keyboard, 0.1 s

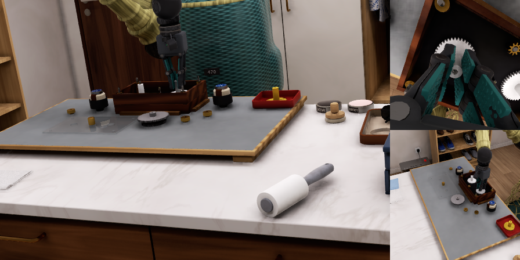R -109 430 1919, 0 100 0, -97 0 24, 12. Camera 540, -4 29 96, 99 13 0

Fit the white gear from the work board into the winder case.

> f2 x12
